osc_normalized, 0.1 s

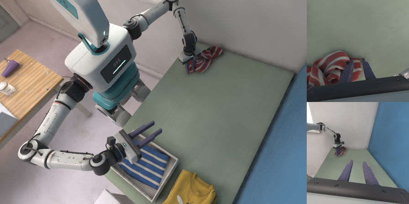R 493 -166 294, 24 92 -31, 97 -25 0, 39. L 352 353 22, 1 0 -100, -43 -90 0, 32. Base. Camera 770 -321 1004, -43 30 -85, 80 57 -20

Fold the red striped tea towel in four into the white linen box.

[0.000, 0.000, 0.000, 0.000, 0.000, 0.000, 0.39, 0.004, 0.015, 0.000, 0.000, 0.000, 0.000, 0.50, 0.000, 0.000, 0.000]
